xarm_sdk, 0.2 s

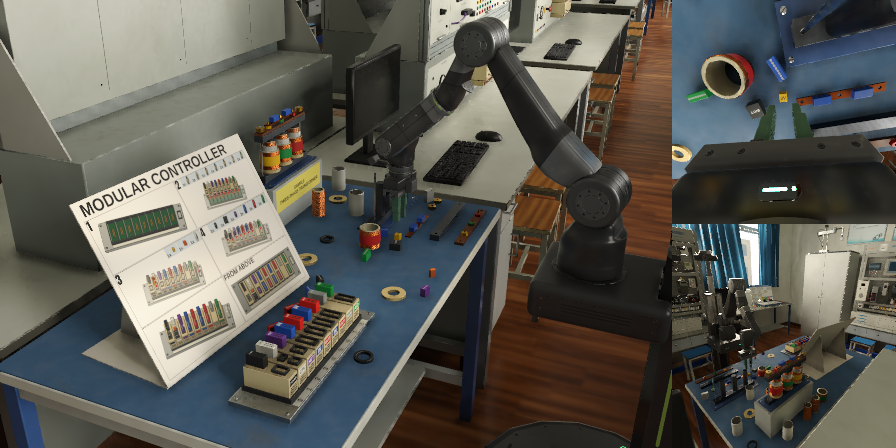R 585 -126 74, 0 0 -100, -9 -100 0, 23. Base. Camera -96 1613 886, 41 -81 -41, -89 -45 -1
arm.set_servo_cartesian([585.1, -126.2, 73.9, -179.9, -0.1, -4.9])
arm.set_gripper_position(178)
base.move(0.0, 0.0, 0.0)

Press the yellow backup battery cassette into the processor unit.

arm.set_servo_cartesian([585.4, -124.5, 73.2, -179.9, -0.1, -4.9])
